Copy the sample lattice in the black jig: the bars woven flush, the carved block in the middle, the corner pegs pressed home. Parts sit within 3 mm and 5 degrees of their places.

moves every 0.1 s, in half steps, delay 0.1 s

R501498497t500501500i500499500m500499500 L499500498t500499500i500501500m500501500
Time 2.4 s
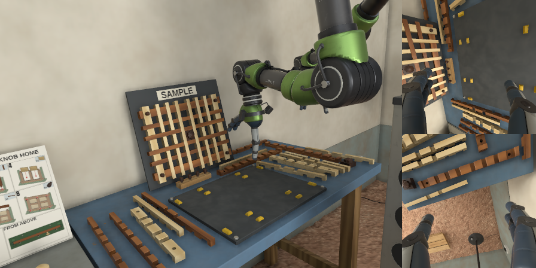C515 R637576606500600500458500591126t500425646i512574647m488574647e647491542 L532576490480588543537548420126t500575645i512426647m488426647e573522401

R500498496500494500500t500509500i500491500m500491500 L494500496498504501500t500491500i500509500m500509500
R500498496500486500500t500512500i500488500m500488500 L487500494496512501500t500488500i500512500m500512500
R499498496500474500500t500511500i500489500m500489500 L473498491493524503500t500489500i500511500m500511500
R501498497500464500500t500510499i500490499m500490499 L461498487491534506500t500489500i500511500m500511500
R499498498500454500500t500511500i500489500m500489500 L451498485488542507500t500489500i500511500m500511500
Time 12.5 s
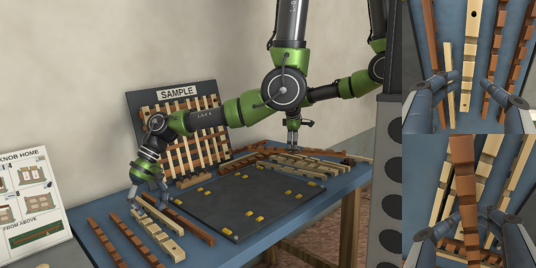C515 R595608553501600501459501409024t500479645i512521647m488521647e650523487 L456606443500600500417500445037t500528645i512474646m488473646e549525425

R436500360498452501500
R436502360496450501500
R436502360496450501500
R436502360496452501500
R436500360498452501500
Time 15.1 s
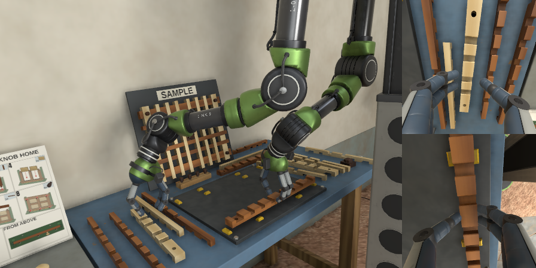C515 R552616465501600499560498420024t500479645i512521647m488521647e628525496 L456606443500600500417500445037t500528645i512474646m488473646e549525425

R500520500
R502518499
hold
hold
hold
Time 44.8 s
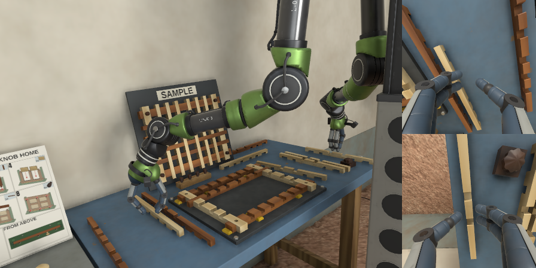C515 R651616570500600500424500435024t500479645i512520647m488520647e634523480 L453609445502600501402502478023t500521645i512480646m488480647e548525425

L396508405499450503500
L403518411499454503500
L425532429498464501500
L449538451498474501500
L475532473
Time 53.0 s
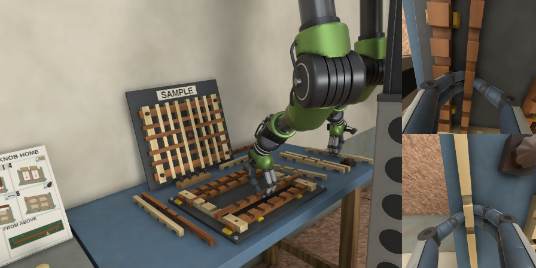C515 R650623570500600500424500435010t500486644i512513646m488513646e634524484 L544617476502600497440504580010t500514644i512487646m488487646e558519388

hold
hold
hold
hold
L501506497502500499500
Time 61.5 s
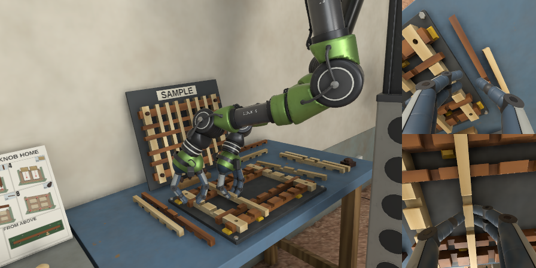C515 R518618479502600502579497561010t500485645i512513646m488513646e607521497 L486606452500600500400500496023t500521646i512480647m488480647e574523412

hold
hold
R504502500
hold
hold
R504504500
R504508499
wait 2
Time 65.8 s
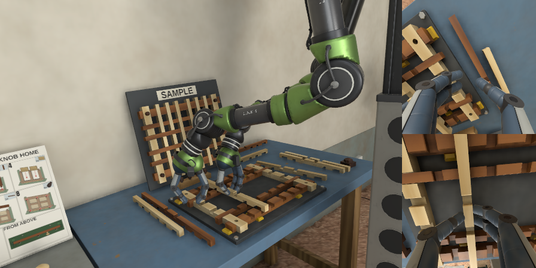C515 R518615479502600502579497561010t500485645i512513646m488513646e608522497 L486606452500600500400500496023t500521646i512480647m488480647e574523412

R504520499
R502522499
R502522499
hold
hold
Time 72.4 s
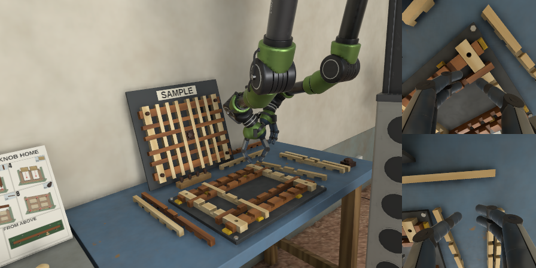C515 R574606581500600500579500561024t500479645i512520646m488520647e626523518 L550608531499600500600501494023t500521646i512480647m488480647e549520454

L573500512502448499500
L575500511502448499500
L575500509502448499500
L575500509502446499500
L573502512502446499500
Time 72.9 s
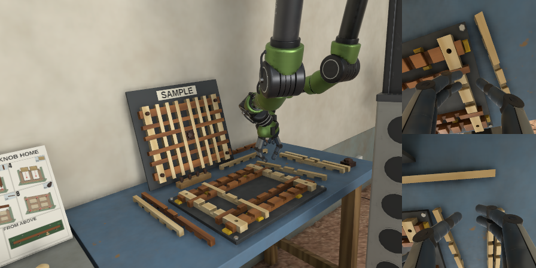C515 R574606581500600500579500561024t500479645i512520646m488520647e626523518 L565608534499600499595501530023t500521646i512480647m488480647e554522448

L573504512502446499500
L573512512502448499500
L568520510502450499500
L557532508502460499500
L543538507502470499500
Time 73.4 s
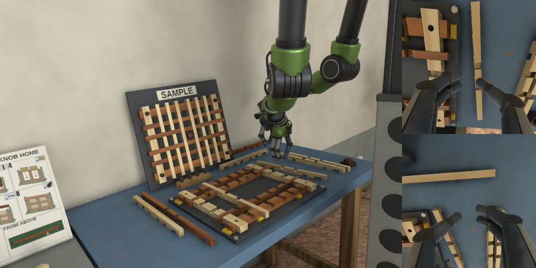C515 R574606581500600500579500561024t500479645i512520646m488520647e626523518 L579610536499600499579501562023t500521646i512480647m488480647e558523446

L527532502502482499500
L513518499502490499500
hold
hold
hold
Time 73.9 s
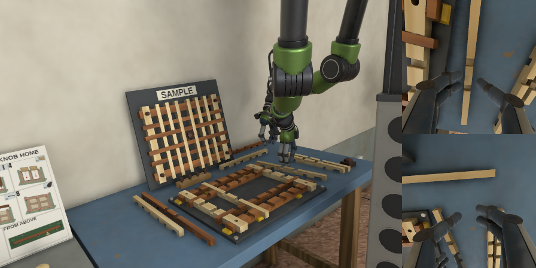C515 R574606581500600500579500561024t500479645i512520646m488520647e626523518 L585615538500600500569500572023t500521646i512480647m488480647e560522448

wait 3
R499498496 L499500496
hold
R498498494
hold
R499498496
hold
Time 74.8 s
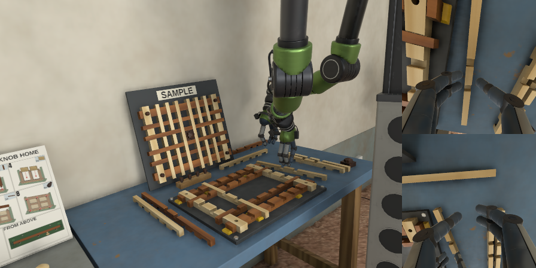C515 R574606580500600500579500561024t500479645i512520646m488520647e626523518 L585616537500600500569500572023t500521646i512480647m488480647e560522448

hold
L500514496
L500528496t500495500i500504500m500505500
L502538495t500494500i500505500
L502538499m500506500
L501528497t500494500i500505500m500506500
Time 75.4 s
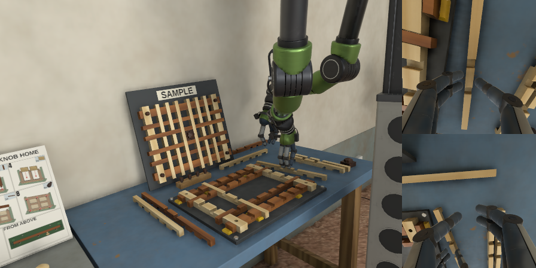C515 R574606580500600500579500561024t500479645i512520646m488520647e626523518 L585619537500600500569500572017t500518646i512483647m488483647e560522449

Lt500497500i500505500m500506500
Lt500498499i500501500m500502499
Lt500493497i500504498m500506497
Lt500487494i500509496m500510495
Lt500483492i500512495m500513494
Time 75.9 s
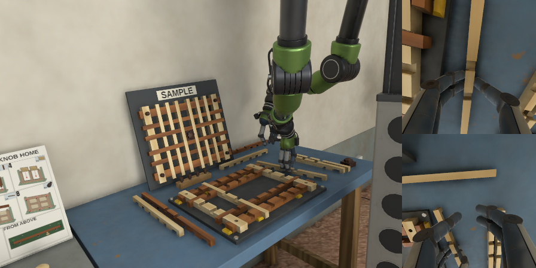C515 R574606580500600500579500561024t500479645i512520646m488520647e626523518 L585622537500600500569500572013t500516646i512485647m488486647e561521452

R503498497 L499496498m500513495
R517498489500492500500 L501478497
R536500482500482500500 L498454494
R559500470500470500500 L483430483t500485494
R573502463500460500500 L462418463500502500500
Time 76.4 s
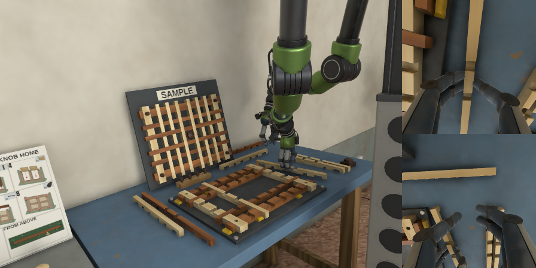C515 R576606579500600500577500564024t500479645i512520646m488520647e626524517 L585620537500600500569500572010t500514645i512486646m488486647e560522450

R578502459500452500500 L435432439500504500500
R575502462500448500500 L413454420500506500500
R564502466500448500500 L400478408500506500500
R554502473500448500500 L394490404500506500500
R543502477504448499500 L393496402500506500500
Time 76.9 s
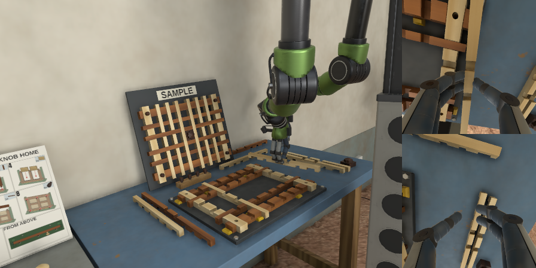C515 R590607573499600500554500584024t500479645i512520646m488520647e631525511 L572609526500600501571499570010t500514645i512486646m488486647e556525432

R538500481506448498500 L393498402498506501500
R535500480508448499500 L393500402498508501500
R533500481511448500500 L393500402
R530500484513448501500 L393500402501506502500
R528500485513448501500 L393500402501506502500
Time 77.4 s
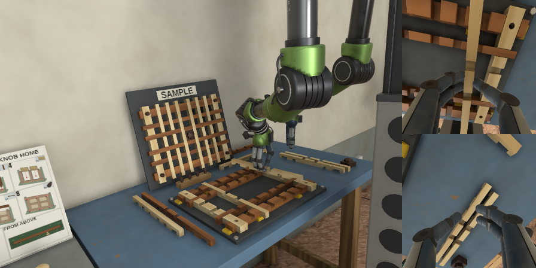C515 R598607569499600504522496598024t500479645i512520646m488520647e632525507 L551608508501600500574499567010t500514645i512486646m488486647e557525416

R526500485513448499500 L393500402499508503500
R525500486510448498500 L393500402
R523500487510448498500 L391500403498508501500
R522500489507448497500 L391502403
R522500489507448497500 L394506404498506501500
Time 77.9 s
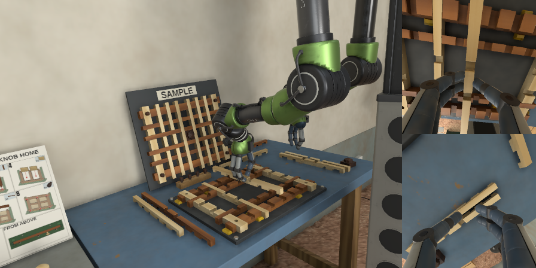C515 R603608566495599511486488598024t500479645i512520646m488520647e634526501 L529608490501600501577499564010t500514645i512486646m488486647e564525412

R521500488505446496500 L400510408499506503500
R519500488504446494500 L419518424
R520500490502446495500 L439526444499504503500
R520500490500448494500 L465524464
R520500490499448492500
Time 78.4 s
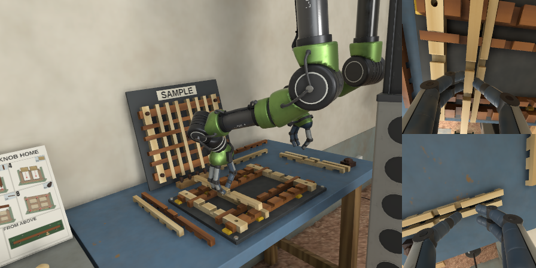C515 R606608565493599513455485588024t500479645i512520646m488520647e636526497 L512610475501600501579499561010t500514645i512486646m488486647e564525417

R518500491497448493500
R518500491496448491500 L499500496498500501500
R519500493494448491500
R517500493494448490500
R516500492492448490500
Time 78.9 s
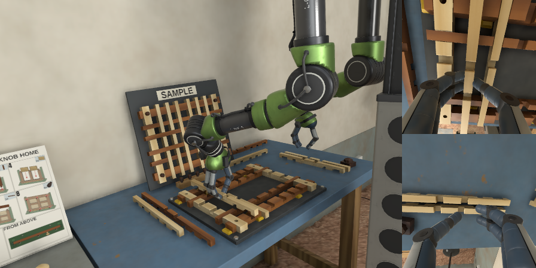C515 R610608563494599509424490564024t500479645i512520646m488520647e637525496 L509613472500600501579500561010t500514645i512486646m488486647e563525419

R516500492492448490500
R518500491493448492500 Lt500486494i500513494m500514494
R518500491493448494500
R518500491496448495500
R516500492496448495500
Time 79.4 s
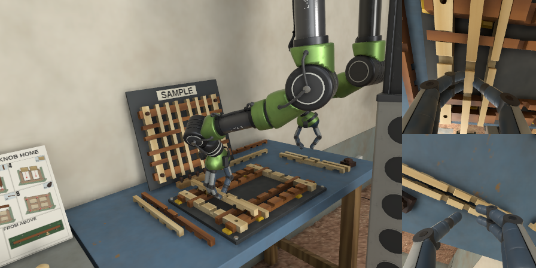C515 R613608561498600502406498534024t500479645i512520646m488520647e638525495 L508613472500600500579500561010t500514645i512486646m488486647e563525419

R514500492499448496500
R514500492499446498500
R516500492500446500500
R516500492500446500500
R516498492502448499500
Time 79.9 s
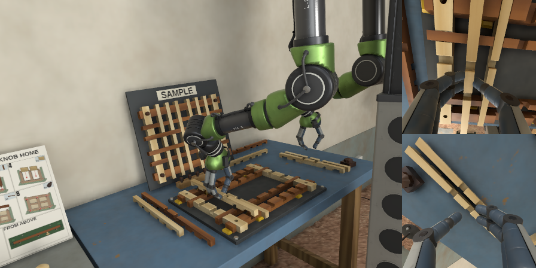C515 R616608560500600500400500498024t500479645i512520646m488520647e641525490 L508613472500600500579500561010t500514645i512486646m488486646e563525419

R516498492502448499500
R516500492501448502500
R514500492501446502500
R514506492500448500500
R512514493502450499500
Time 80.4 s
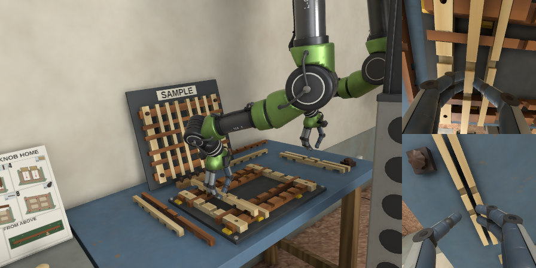C515 R618608559500600500406500466024t500479645i512520646m488520647e645524483 L509613472500600500579500561010t500514645i512486646m488486646e563525419

R510532494502460499500
R509544496502472499500
R505540496500484500500
hold
hold
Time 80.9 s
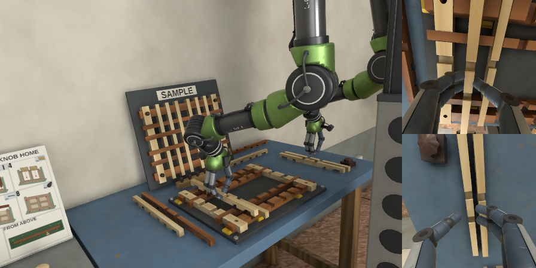C515 R620614558500600500420500440024t500479645i512520646m488520647e647523480 L509613472500600500579500561010t500514645i512486646m488486646e563525419

hold
R502500499
hold
R502502499 L502500499
R502514499 L503506501496502501500
R502528499t500503500i500496500m500496500 L503512503494502500500
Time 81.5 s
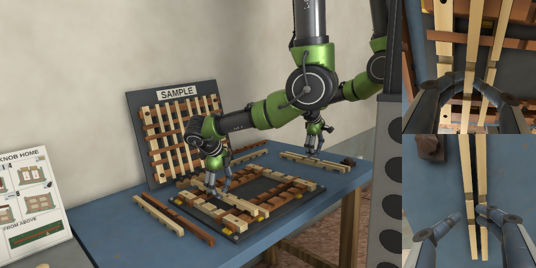C515 R620616558500600500420500439024t500479645i512520646m488520647e647523481 L509613472500600500579500561010t500514645i512486646m488486646e563525419

R500536500t500504500i500495500m500495500 L503518501
R500538500 L503522501
R500528500501500502500t500504500i500495500m500495500 L502524499
Rt500504500i500501500m500501500 L502522499
Ri500501500m500502500 L502522499
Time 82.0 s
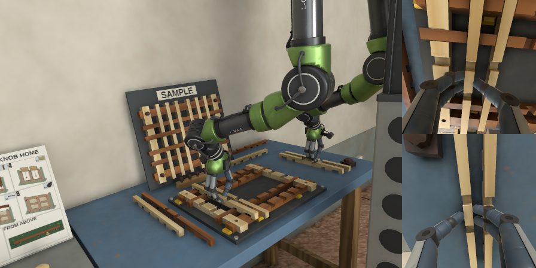C515 R620622558500600500420500440014t500483645i512515646m488514646e645523483 L509617472500600497580502560010t500514645i512486646m488486646e561525420

Rt500504499i500496499m500496499 L502520499
Rt500508496i500490497m500490497 L502516499
Rt500513494i500487495m500486495
Rt500513494
Rt500513494m500488495
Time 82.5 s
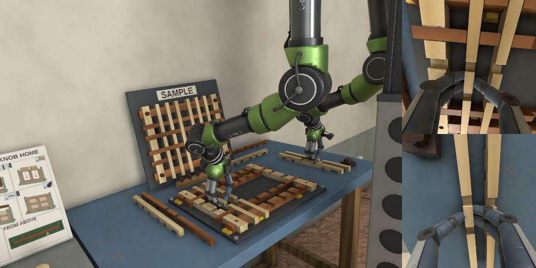C515 R620622558500600500420500440011t500485644i512513646m488513646e645523483 L509620472500600497580502560010t500514645i512486646m488486646e560525420

Ri500489496
hold
Rt500513495
hold
R503500501 L502500499
hold
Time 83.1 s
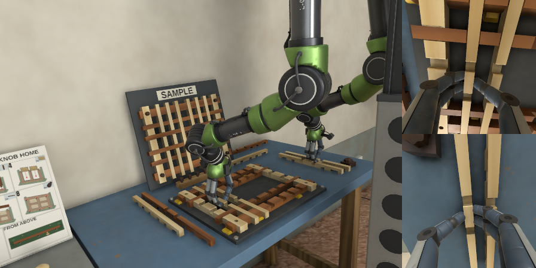C515 R620622558500600500420500440011t500486644i512513646m488513646e645523483 L509620472500600497580502560010t500514645i512486646m488486646e560525420

hold
L503500501
hold
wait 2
R502476499 L502498499t500493498i500506498m500507498
R499452496 Lt500501500i500501500m500501500
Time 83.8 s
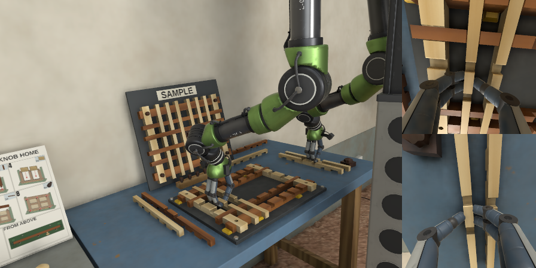C515 R620622558500600500420500440011t500486644i512513646m488513646e645524483 L509620472500600497580502560010t500514645i512486646m488486646e560525420

R481428484 L502496499t500502500i500499500m500499500
R458420465 L502490499t500503500i500498500m500497500
R430436442 L500470500500502500500t500503500i500497500
R410458424 L494448500500506500500t500499500i500500499m500501500
R396480414 L472440505500518500500t500502500i500497500m500498500
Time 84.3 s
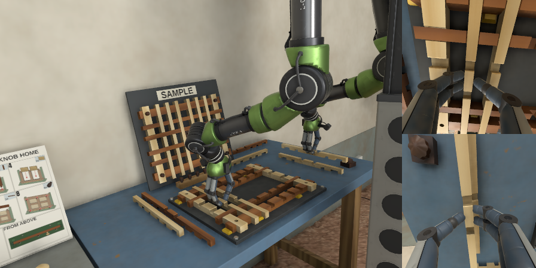C515 R613610552500600500420500440011t500485644i512513646m488513646e650522480 L509618472500600497580502560017t500517645i512483646m488483647e560525420

R389492408 L447444508500532500500t500503500i500498500m500497500
R386498407 L427458511500544500500
R384500406 L419474512500550500500t500503500
R386500405 L421486512500552500500i500499500
R385500403 L428494509500552500500
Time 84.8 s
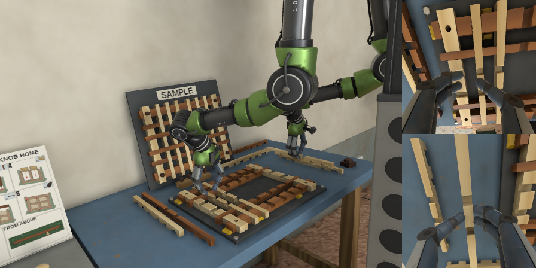C515 R591608535500600501420501440011t500486644i512513646m488513646e653523491 L498609474499600498592502539022t500520645i512481646m488481647e553526424

R385500403 L440496506500552500500
R385500403 L449496503500554500500
R387502404 L460498501500554500500
R394506410 L463498499498554501500
R413518427 L470498499498554501500
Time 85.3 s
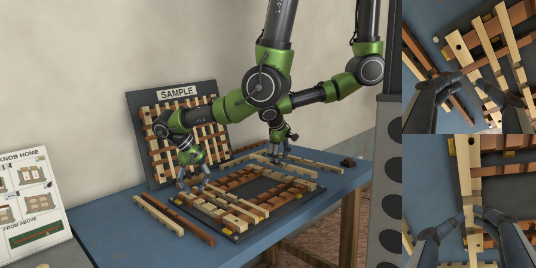C515 R569609517500600501420500439011t500486644i512513646m488513646e638526500 L486609475498600499600502503023t500521645i512481646m488480647e540524432

R436526446 L473498498498554501500
R461522466 L477498496499552498500
L479498495499552498500
L483498494499552498500
L484496493500554500500
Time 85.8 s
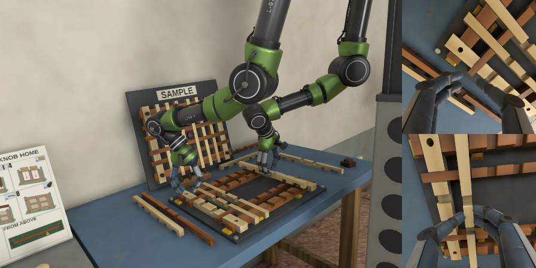C515 R558613509500600500420500440011t500486644i512513646m488513646e625525500 L481609475499600499595501468023t500521645i512481646m488480647e534522437

L486498492498554501500
L486498492498554501500
L486498492498554501500
L488498492500552500500
L490498491500552500500
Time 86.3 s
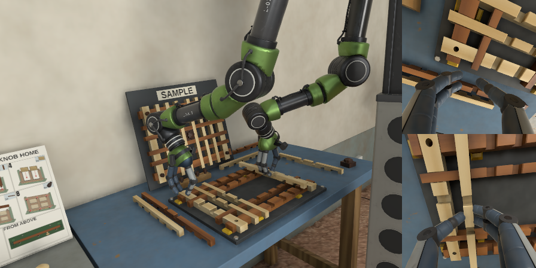C515 R558613509500600500420500440011t500486644i512513646m488513646e624525500 L478609474498600500577501436023t500521645i512481646m488480647e531521440

L490498491500552500500
L492498490498554501500
L492498490498554501500
L492498490498554501500
L493498492500554500500
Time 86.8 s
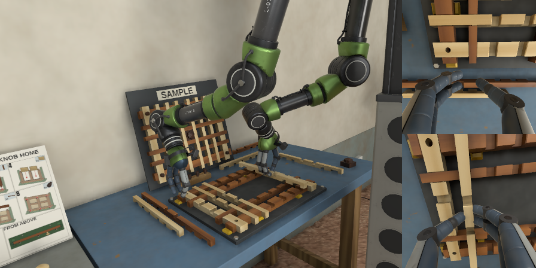C515 R558613509500600500420500440011t500486644i512513646m488513646e624525500 L475609472499600500549501413023t500521645i512481646m488480647e532521440

L494498491500554500500
L494498490500554500500
L494500490498552501500
L494500490498552501500
L494500490498552501500
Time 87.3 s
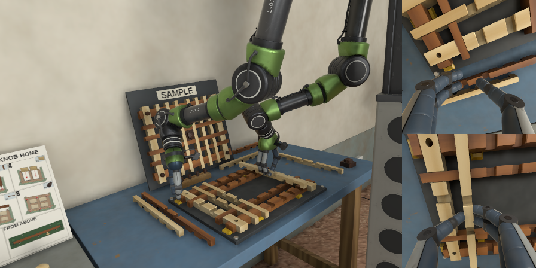C515 R558613509500600500420500440011t500486644i512513646m488513646e624525500 L474609470499600500518501402023t500521645i512481646m488480647e535522438

L494500490500554500500
L494500490500554500500
L494500490500554500500
L494502490500552500500
L494502490500552500500
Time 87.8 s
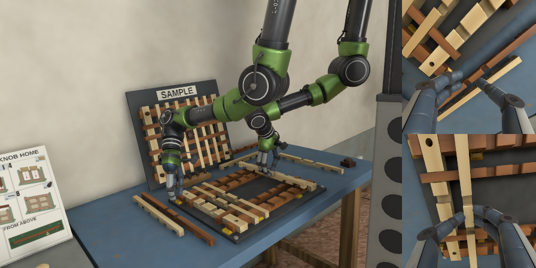C515 R558613509500600500420500440011t500486644i512513646m488513646e624525500 L472609468500600500478500402023t500521645i512481646m488480647e539523436

L494504491501554502500
L494504490499554503500
L494506490499554503500
L494508490500552500500
L494512490500552500500
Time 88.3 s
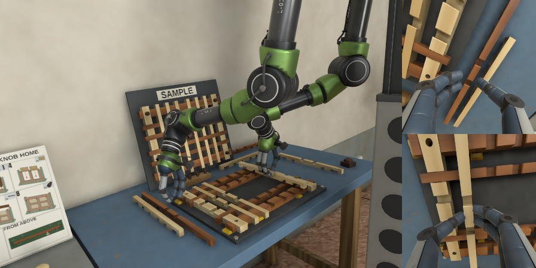C515 R558613509500600500420500440011t500486644i512513646m488513646e624525500 L470610466500600500445500417023t500521645i512481646m488480647e544524432

L494516491500550500500
Rt500512496i500488496m500487495 L497522493500544500500
L498524494501534502500
L499520496501522502500
hold
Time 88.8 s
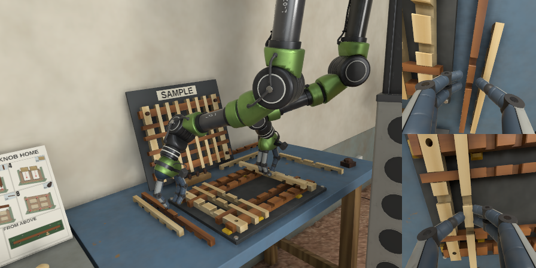C515 R558613509500600500420500440011t500485645i512513646m488513646e624525500 L469614465500600500422500437023t500521645i512481646m488480647e547525429

hold
hold
hold
R502506499
R500514500497498499500
R498520501
